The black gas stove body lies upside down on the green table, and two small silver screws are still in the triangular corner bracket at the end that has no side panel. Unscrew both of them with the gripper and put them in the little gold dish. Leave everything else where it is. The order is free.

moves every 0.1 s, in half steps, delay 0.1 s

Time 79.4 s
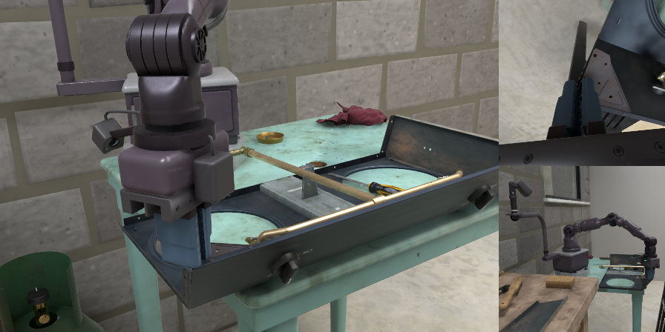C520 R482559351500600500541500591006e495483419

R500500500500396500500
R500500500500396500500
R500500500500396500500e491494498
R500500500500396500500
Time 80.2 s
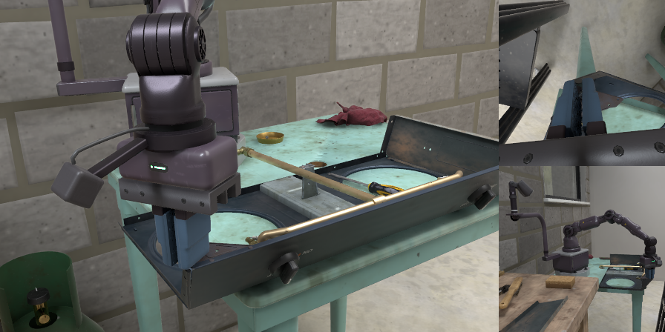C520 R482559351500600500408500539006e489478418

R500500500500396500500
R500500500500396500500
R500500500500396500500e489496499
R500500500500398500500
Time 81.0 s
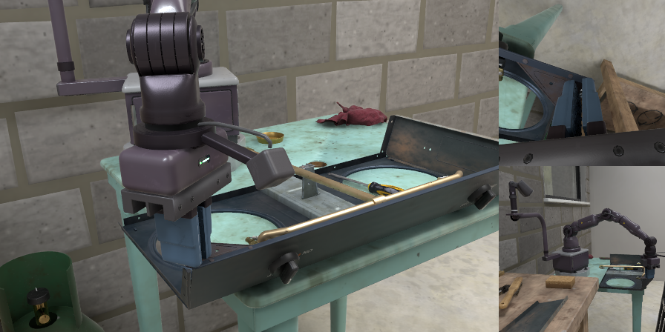C520 R482559351500600500463500407006e481475417

R500500500500396500500
R500500500500396500500
R500500500500400500500
R500500500500410500500
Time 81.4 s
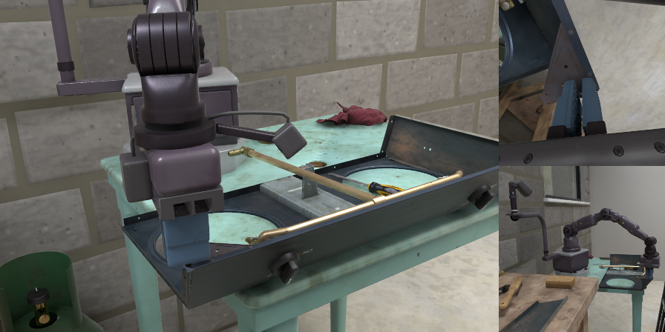C520 R482559351500600500541500409006e476475417

R500500500500422500500
R500500500500444500500
R500500500500466500500
R500500500500484500500
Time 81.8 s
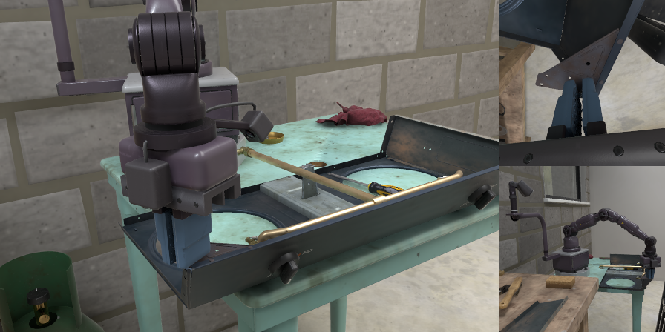C520 R482558351500600500586500449006e473475416

hold
hold
R500500500500512500510e509500502
R500500500500526500506e513500501
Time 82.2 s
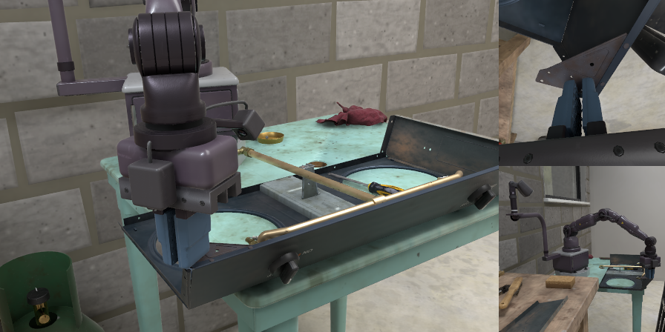C520 R482558351500600500588500453006e473475416

R500500500500548500500
R500500500500568500500
R500500500500586500500
R500500500500598500500
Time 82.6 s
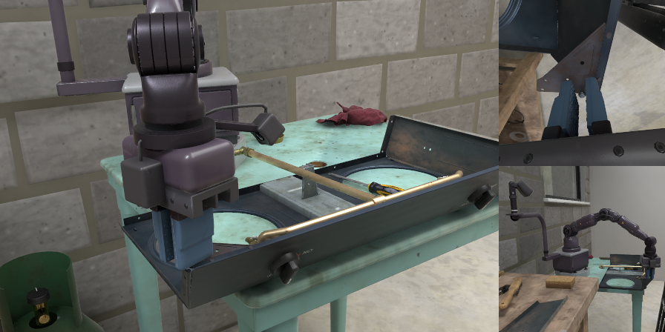C520 R482558351500600500560500420012e476475417

R500500500500602500500
R502500499500602500500
R500500500500604500500
R500500500500604500500
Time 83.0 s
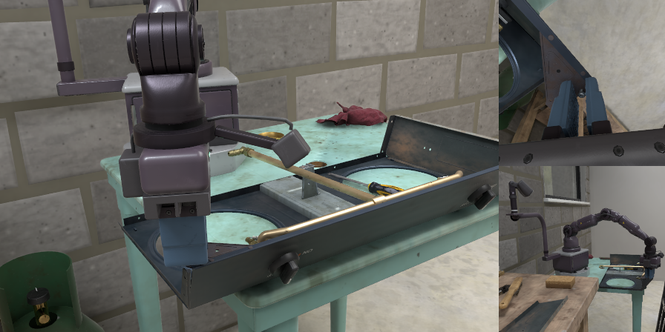C520 R482558350500600500486500401012e480475417

R498502501500604500500
R500502500500604500500e524506504
R500500500500604500500e526508503
R502500499500602500500
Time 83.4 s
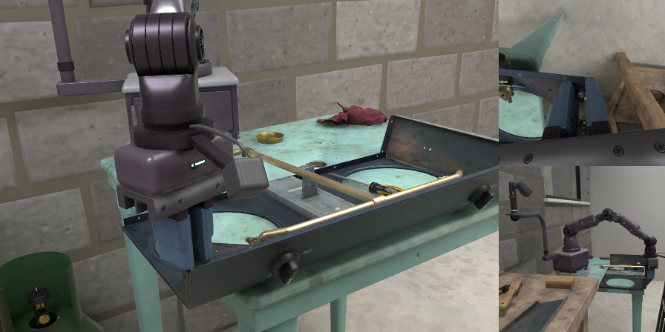C520 R482559351500600500425500433012e483476418

R500500500500602500500
R500500500500604500500
R501500502500604500500
R500500500500604500500
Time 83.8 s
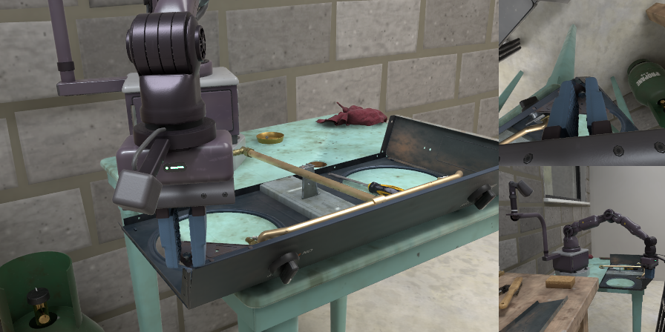C520 R482559351500600500400500506012e487478418

R500500500500604500500
R500500500500602500500
R500502500500602500500
R500500500500604500500e518514503
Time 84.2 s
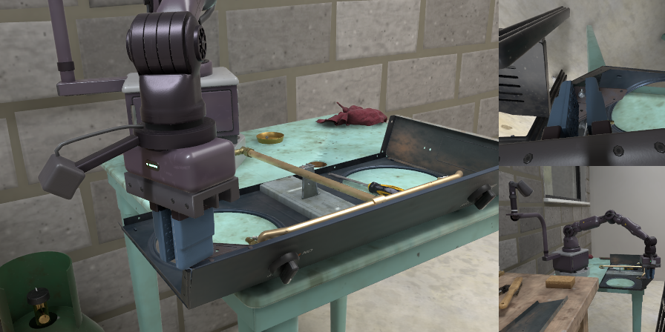C520 R482559351500600500435500576012e490479419

R500500500500604500500e520512503
R500500500500604500500e515510502
R500500500500604500500e513510502
R500500500500602500500
